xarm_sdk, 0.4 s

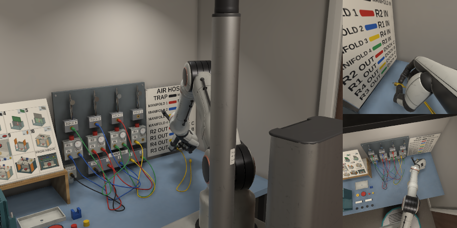R 777 -420 75, 58 4 -81, 3 -100 -3, 0, tips 25 52 154, 26 79 156, 9 64 89, -14 61 79, -31 60 72. Base. Camera -507 652 689, 75 -61 -25, -63 -77 -1
arm.set_servo_cartesian([776.9, -420.5, 75.1, -177.7, -35.4, 0.1])
arm.set_gripper_position(0)
arm.move_thumb(24.9, 52.0, 153.8)
arm.move_index(26.4, 79.1, 156.2)
arm.move_middle(9.3, 63.9, 88.9)
arm.move_ring(-14.0, 61.0, 79.2)
arm.move_little(-31.1, 59.5, 72.1)
base.move(0.0, 0.0, 0.0)

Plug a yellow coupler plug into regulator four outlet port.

arm.set_servo_cartesian([778.6, -368.9, 100.9, -167.7, -33.0, -8.5])
arm.move_thumb(26.8, 63.0, 148.8)
arm.move_index(28.2, 68.6, 150.8)
arm.move_middle(9.3, 63.9, 88.8)
arm.move_ring(-14.3, 60.6, 78.9)
arm.move_little(-30.6, 59.5, 72.3)
base.move(0.1, 0.0, 0.0)
